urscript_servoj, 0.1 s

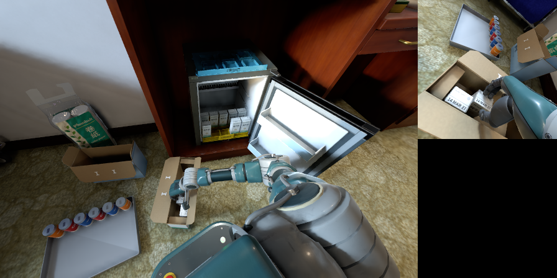R joints 25 37 -70 94 37 -44 3, 390 -48 145, -10 -13 -99, 57 80 -17, 33, tips 14 26 124, 24 74 126, 6 73 125, -10 40 66, -21 39 59. Torso joints 224. Base. Head -32 52. Camera 115 -42 938, 52 -32 -79, -53 -85 0
servoj([0.4448, 0.6504, -1.2285, 1.6394, 0.6539, -0.7688, 0.0472])
rq_move(168)
set_thumb([0.014, 0.026, 0.124])
set_index([0.024, 0.074, 0.126])
set_middle([0.006, 0.073, 0.125])
set_ring([-0.010, 0.040, 0.066])
set_little([-0.021, 0.039, 0.059])
set_torso([0.224])
set_base([0.000, 0.000, 0.0000])
set_head([-0.5583, 0.9066])

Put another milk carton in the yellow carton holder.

servoj([0.4125, 0.6716, -1.2201, 1.6380, 0.6391, -0.6858, 0.0363])
rq_move(162)
set_thumb([0.015, 0.025, 0.124])
set_index([0.024, 0.076, 0.126])
set_middle([0.006, 0.072, 0.126])
set_ring([-0.010, 0.040, 0.067])
set_base([0.000, 0.000, -0.0002])
set_head([-0.5562, 0.9065])
